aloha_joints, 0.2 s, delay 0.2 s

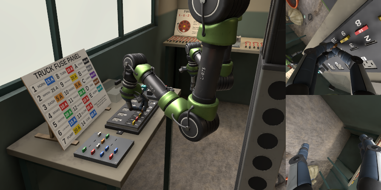R joints 57 -6 114 -6 -109 -9, 299 -581 2, 34 -52 -78, 55 -57 61, 126, tips 0 -75 146, 12 74 147, -12 74 147. L joints -27 -2 120 -8 -105 -109, 384 2 55, -23 -45 -87, 68 57 -47, 0, tips 0 5 143, 12 -7 146, -12 0 143. Torso joints 608. Base. Camera 12 938 572, 33 -85 -41, -93 -36 0
[-0.480, -0.037, 2.100, -0.147, -1.832, -1.907, 0.00, 0.000, 0.005, 0.143, 0.012, -0.007, 0.146, -0.012, 0.000, 0.143, 0.999, -0.104, 1.983, -0.106, -1.898, -0.156, 1.00, 0.000, -0.075, 0.146, 0.012, 0.074, 0.147, -0.012, 0.074, 0.147, 0.608, 0.000, 0.000, 0.000]

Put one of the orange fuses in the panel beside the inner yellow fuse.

[-0.500, -0.076, 2.115, -0.185, -1.766, -1.874, 0.00, 0.000, -0.011, 0.135, 0.012, 0.015, 0.134, -0.012, 0.010, 0.138, 0.999, -0.104, 1.983, -0.106, -1.898, -0.156, 1.00, 0.000, -0.075, 0.146, 0.012, 0.074, 0.147, -0.012, 0.074, 0.147, 0.608, 0.000, 0.000, 0.000]
